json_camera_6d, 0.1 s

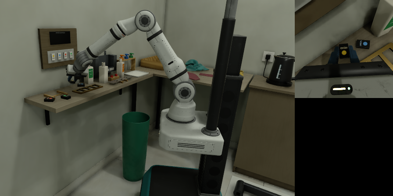R -445 -112 1371, -52 42 74, 83 3 56, 27. Base. Camera 1231, 6 -94 -33
{"arm": {"position": [-0.445, -0.112, 1.371], "rotation": [-0.216, -0.907, 0.362, 0.826, 0.028, 0.563], "gripper": 0.027}, "base": [0.000, 0.000, 0.000]}

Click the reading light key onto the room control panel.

{"arm": {"position": [-0.446, -0.122, 1.359], "rotation": [-0.011, -0.859, 0.512, 0.868, 0.246, 0.432], "gripper": 0.016}, "base": [0.000, 0.000, 0.000]}
